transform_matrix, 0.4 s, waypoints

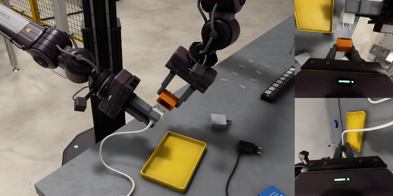R 610 99 98, 46 75 -48, -26 -40 -88, 13. L 526 160 101, -19 -45 -87, -46 -74 48, 44. Camera 1149 2 531, -82 13 -56, 15 99 0
right matrix: 0.849 -0.258 0.461 0.610 -0.528 -0.405 0.746 0.099 -0.006 -0.877 -0.480 0.098; gripper: 0.013
left matrix: 0.866 -0.462 -0.192 0.526 -0.497 -0.744 -0.448 0.160 0.064 0.483 -0.873 0.101; gripper: 0.044

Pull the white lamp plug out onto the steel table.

right matrix: 0.882 -0.295 0.366 0.590 -0.470 -0.565 0.678 0.087 0.007 -0.770 -0.638 0.075; gripper: 0.000
left matrix: 0.854 -0.498 -0.154 0.544 -0.516 -0.766 -0.383 0.161 0.073 0.406 -0.911 0.100; gripper: 0.035
